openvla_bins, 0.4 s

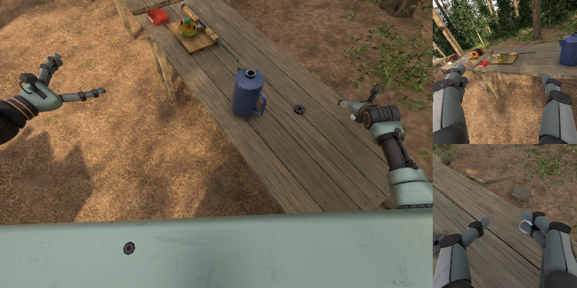R 556 -162 787, 27 -36 89, 94 28 -18, 54, tips 0 -36 145, 12 35 146, -12 35 147. L -410 -202 571, 44 -69 57, 81 59 8, 126, tips 0 75 145, 12 -74 147, -12 -74 147. Base. Camera 714, 0 -47 -88

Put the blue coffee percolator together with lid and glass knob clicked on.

160 147 137 131 131 146 110 128 128 128 128 128 128 128 128 128 128 128 128 128 128 128 255 128 128 128 128 128 128 128 128 128 128 128 128
